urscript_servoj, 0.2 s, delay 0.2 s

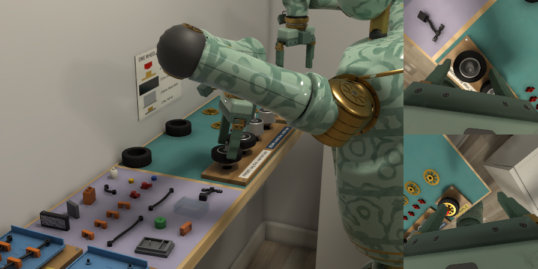R joints 138 61 -108 109 -111 118 -155, 482 -313 131, 0 0 -100, -32 -95 0, 110. L joints 140 44 -114 138 130 -98 165, 393 191 66, 13 14 -98, 73 -68 0, 82. Torso joints 196. Camera -271 1196 558, 55 -75 -36, -81 -59 -1
servoj([2.4106, 1.0667, -1.8781, 1.9053, -1.9452, 2.0605, -2.7007]) # right
rq_move(0) # right
servoj([2.4463, 0.7664, -1.9813, 2.4103, 2.2716, -1.7024, 2.8722]) # left
rq_move(64) # left
set_torso([0.196])

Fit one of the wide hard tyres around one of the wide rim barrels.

servoj([2.4098, 1.0657, -1.8783, 1.9037, -1.9451, 2.0601, -2.7011]) # right
servoj([2.4647, 0.8259, -1.9342, 2.2132, 2.3815, -1.8117, 2.5573]) # left
